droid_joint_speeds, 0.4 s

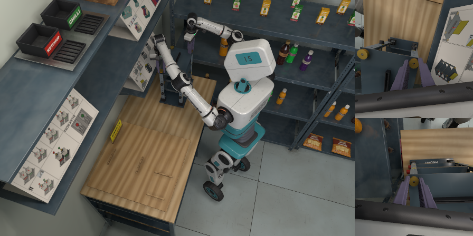R joints 114 6 -90 40 -75 110 -160, 569 -105 334, 0 0 -100, -28 96 0, 24. L joints 126 9 -127 40 -45 100 160, 582 166 334, 0 0 -100, 69 72 0, 25. Torso joints 392. Base. Camera -399 1019 1727, 39 -39 -83, -72 -69 -1

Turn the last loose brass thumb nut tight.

[0.07, 0.00, -0.19, 0.02, 0.18, -0.07, 2.01, 1.00, -0.08, 0.04, 0.27, -0.02, -0.24, 0.08, -1.96, 1.00, 0.000, 0.000, 0.000, 0.000]
